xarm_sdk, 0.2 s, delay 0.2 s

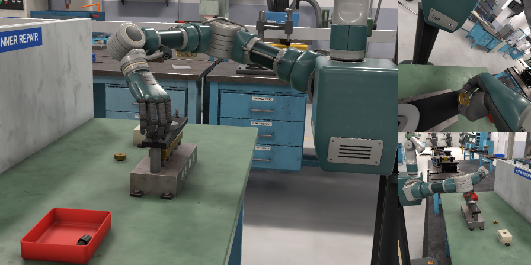R 461 5 144, -1 1 -100, -73 69 1, 23, tips 13 29 124, 22 67 126, 3 66 126, -12 59 121, -28 61 110. Base. Camera 172 1201 450, 15 -96 -24, -99 -16 2
arm.set_servo_cartesian([460.6, 4.7, 144.5, 179.3, 0.2, -133.5])
arm.set_gripper_position(200)
arm.move_thumb(13.1, 28.6, 123.9)
arm.move_index(21.7, 66.6, 126.0)
arm.move_middle(3.3, 65.7, 125.8)
arm.move_ring(-12.2, 59.5, 121.2)
arm.move_little(-27.8, 61.1, 109.6)
base.move(0.0, 0.0, 0.0)

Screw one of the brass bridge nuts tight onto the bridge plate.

arm.set_servo_cartesian([460.2, 4.7, 144.1, 179.4, -0.2, -185.8])
arm.set_gripper_position(67)
arm.move_thumb(18.6, 46.6, 119.0)
arm.move_index(20.5, 51.7, 121.7)
arm.move_middle(3.9, 58.0, 123.2)
arm.move_ring(-12.2, 59.4, 121.2)
arm.move_little(-27.7, 61.0, 109.7)
